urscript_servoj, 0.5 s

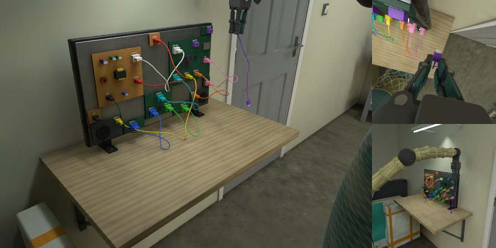R joints 137 24 31 54 -38 -88 2, 916 -374 400, 8 0 -100, 11 -99 1, 16. Torso joints 550. Camera 14 575 589, 71 -54 -45, -60 -80 1
servoj([2.3922, 0.4239, 0.5449, 0.9429, -0.6697, -1.5388, 0.0338])
rq_move(219)
set_torso([0.550])

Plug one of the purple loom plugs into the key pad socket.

servoj([2.3920, 0.3670, 0.5752, 0.9719, -0.6476, -1.5261, 0.1115])
rq_move(255)
